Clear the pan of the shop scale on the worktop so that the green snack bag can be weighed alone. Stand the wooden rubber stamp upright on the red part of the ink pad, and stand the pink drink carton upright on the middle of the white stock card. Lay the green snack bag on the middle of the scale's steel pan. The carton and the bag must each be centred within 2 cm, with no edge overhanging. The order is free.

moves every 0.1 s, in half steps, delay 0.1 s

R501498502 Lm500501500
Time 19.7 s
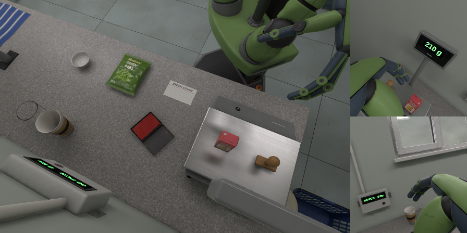C570 R452588403510560421417461460118t515472641i523610644m506610644e533559526 L545584309427566482463484591118t515527641i523390644m506390644e635565417

L498502497498502497500t500495502i500506500m500506500
L494508490495508491500t500489502i500512500m500512500
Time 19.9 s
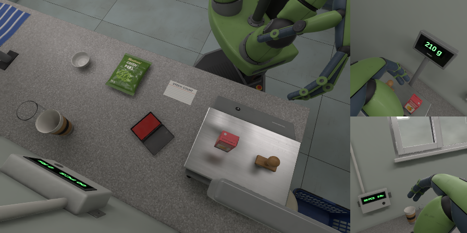C570 R452587403510560421417461460118t515472641i523610644m506610644e533559526 L545584309427566482463484592118t515527641i523391644m506391644e635564417

L487514482488514484500t500489502i500512500m500512500
R502500499 L481522474485518478500t500491503i500512500m500512500
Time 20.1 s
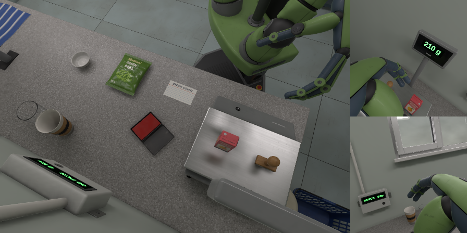C570 R452587403510560421417461460118t515472641i523610644m506610644e533559526 L544585307430569483466488593102t515518643i523401644m506400644e634564415

L476528470482522473500t500490500i500512500m500512500
L474530466482524471500i500512500m500512500
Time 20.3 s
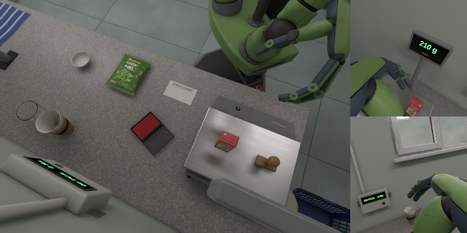C570 R452588403510560421417461460118t515472641i523610644m506610644e533559526 L543588304434574483471496596091t515514645i523408644m506407644e633563412

L474532466479524471500i500512500m500512500
L474532466479524471500t500496500i500505500m500505500
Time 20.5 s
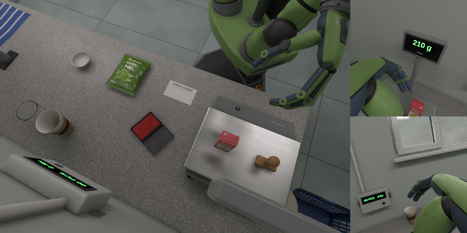C570 R452588403510560421417461460118t515472641i523610644m506610644e533559526 L540591301440578484479504598079t515509646i523415644m506415644e632561408

L475532468479524471500t500493499i500504500m500504500
L475532468481526470500t500491499i500502500m500502500
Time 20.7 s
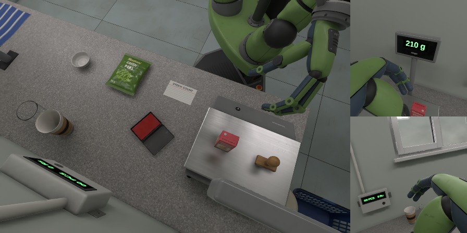C570 R452588403510560421417461460118t515472641i523610644m506610644e533559526 L538594298447583483487512598074t515507644i523418644m506417644e630560404

L475534468481526470500t500493500
L473534469481524470500t500499500i500504500m500502500
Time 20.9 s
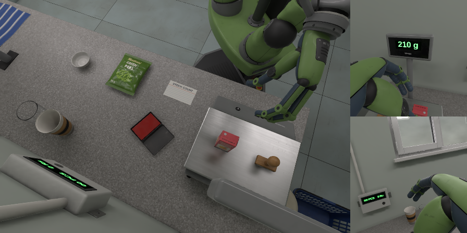C570 R452588403510560421417461460118t515472641i523610644m506610644e533559526 L537597296452586482494517598069t515503644i523419644m506419644e629560402

L473536469479524471500t500490503i499509499m500505499
R501498502 L474538471479524471500t500499500i500499500m501500500
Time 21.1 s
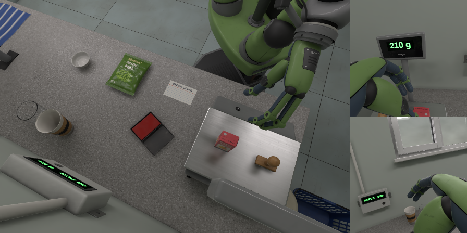C570 R452588403510560421417461460118t515472641i523610644m506610644e533559526 L535600293459589480504523597065t515501645i523421644m506420644e627559398

L477540472479524471500i500497500m500499500
L477542472481524470500
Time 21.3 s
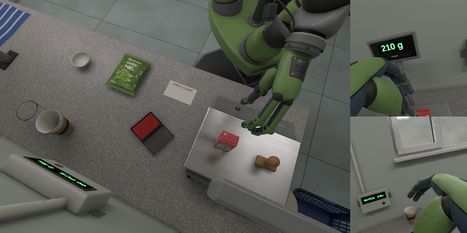C570 R452588403510560421417461460118t515472641i523610644m506610644e533559526 L532605289467592477516530594062t515498645i523421644m506421644e624558394

L476544474482524471500
L480546477482524471500
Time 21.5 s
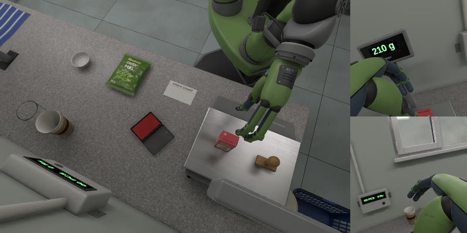C570 R452588403510560421417461460118t515472641i523610644m506610644e533559526 L530609286474593473526533591064t515499645i523420644m506420644e621557390

L485546481483522475500
L489538488486516480500
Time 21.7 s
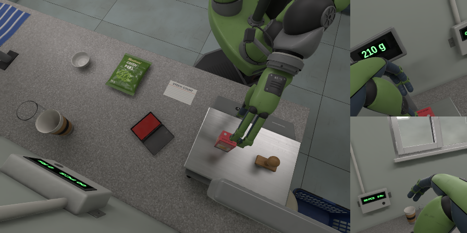C570 R452588403510560421417461460118t515472641i523610644m506610644e533559526 L529613284480593470536535587064t515499645i523420644m506420644e619557388

L493528492491510489500
hold
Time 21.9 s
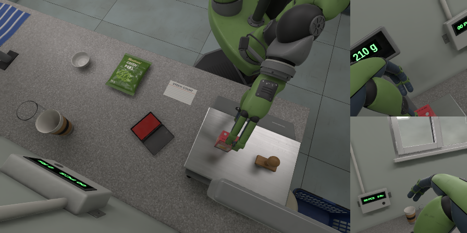C570 R452588403510560421417461460118t515472641i523610644m506610644e533559526 L528617283484593468540536584064t515499645i523420644m506420644e617556387

hold
hold
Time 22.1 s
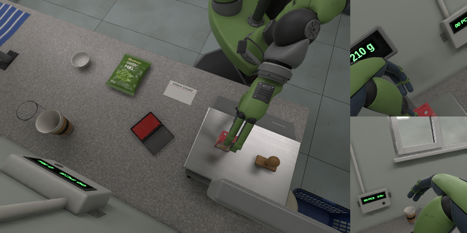C570 R452588403510560421417461460118t515472641i523610644m506610644e533559526 L528617283484593467541537583064t515499645i523420644m506420644e617556387

hold
hold
L504496502
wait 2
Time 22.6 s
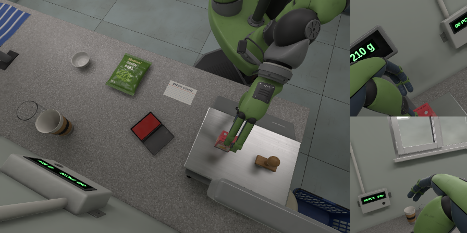C570 R452588403510560421417461460118t515472641i523610644m506610644e533559526 L528617283484593467541537584064t515499645i523420644m506420644e617556387

hold
L500518500
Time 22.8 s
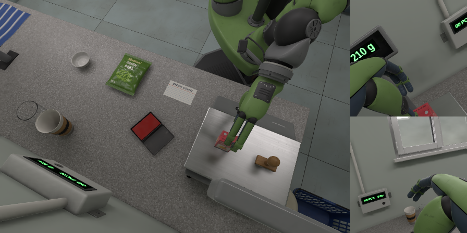C570 R452588403510560421417461460118t515472641i523610644m506610644e533559526 L528617283484593467541537584064t515499645i523420644m506420644e617556387

L498538497
L497556495
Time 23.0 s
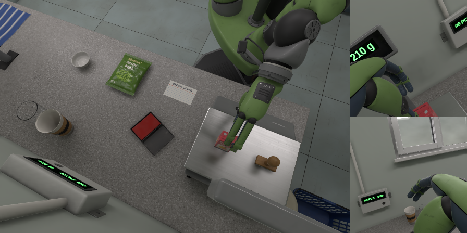C570 R452588403510560421417461460118t515472641i523610644m506610644e533559526 L528620283484593467541537584064t515499645i523420644m506420644e616556387

L498558492t500497500i500503500m500503500
L499552494t500498500i500501500m500501500
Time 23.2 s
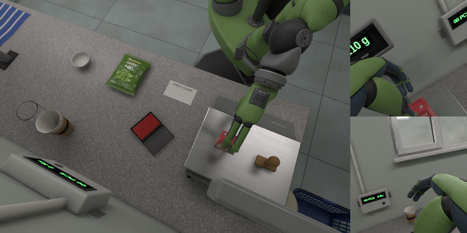C570 R452588403510560421417461460118t515472641i523610644m506610644e533559526 L528625282484593467541537584063t515498645i523420644m506420644e613556386

L500544496t500495501i500504500m500502500
L499528498t499500500i501500500
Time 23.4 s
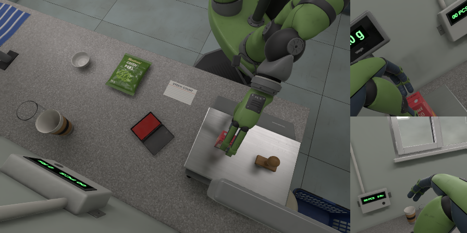C570 R452588403510560421417461460118t515472641i523610644m506610644e533559526 L528630281484593467541537584059t515496646i523422644m506422644e611555385

Lt500496501i500503500m500502500
Lt500499500m500502500
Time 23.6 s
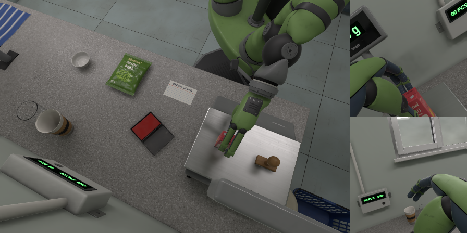C570 R452588403510560421417461460118t515472641i523610644m506610644e533559526 L527631281484593467541536584058t515495646i523423644m506422644e610555385

Lt500498500m500501500
Lt500494501i500504500m500502500
Lt500498500i500503500m500503500
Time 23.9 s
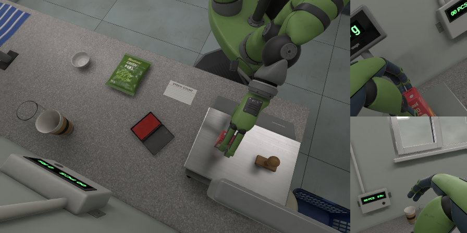C570 R452588403510560421417461460118t515472641i523610644m506610644e533559526 L527632281484593467541537584054t515493646i523425644m506424644e610555385

Lt500496500i500505500m500505500
Lt500497500i500505500m500505500
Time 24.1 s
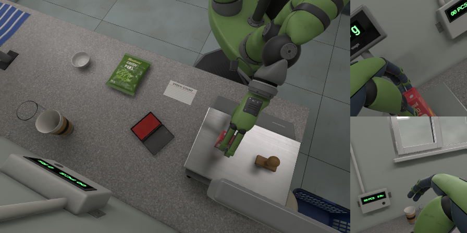C570 R452588403510560421417461460118t515472641i523610644m506610644e533559526 L527632281484593467541537584049t515490647i523427644m506425644e610555385

Lt500495500i500505500m500505500
Lt500495500i500505500m500505500
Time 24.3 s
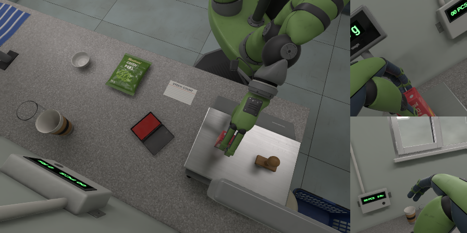C570 R452588403510560421417461460118t515472641i523610644m506610644e533559526 L527632281484593467541537584045t515489646i523430644m506428644e610555385

Lt500495500i500505500m500505500
Lt500495500i500505500m500505500
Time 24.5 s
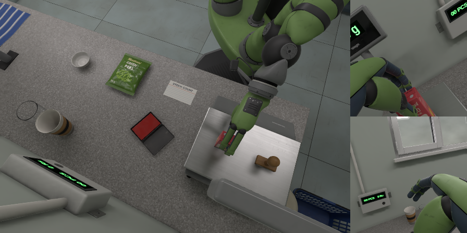C570 R452588403510560421417461460118t515472641i523610644m506610644e533559526 L527631281484593467541537584037t515485646i523433644m506432644e610555385

Lt499495500i500506500m500505500
Lt499495500i500506500m500505500
